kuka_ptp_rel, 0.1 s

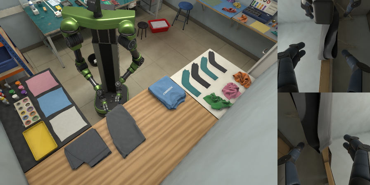R joints -41 -13 85 -49 -20 61, 496 40 761, 92 35 17, -13 -11 98, 104, tips 0 -61 146, 12 60 147, -12 60 147. L joints -45 -32 97 -74 -45 88, 404 140 766, 98 -1 19, 19 16 -97, 98, tips 0 58 146, 12 -57 147, -12 -57 147. Torso joints 566. Base. Camera 1138 250 2160, -54 6 -84, 1 100 7

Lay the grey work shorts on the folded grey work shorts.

R: PTP_REL {A1 -0.15, A2 0.38, A3 -0.05, A4 0.44, A5 -0.33, A6 -0.42}
R: GRIP(105.0)
L: PTP_REL {A1 1.62, A2 -0.05, A3 0.26, A4 -0.01, A5 1.36, A6 -0.89}
L: GRIP(97.7)
L: SET_thumb({thumb_x 0.0, thumb_y -0.1, thumb_z -0.9})
L: SET_index({index_x 0.0, index_y 1.9, index_z 0.0})
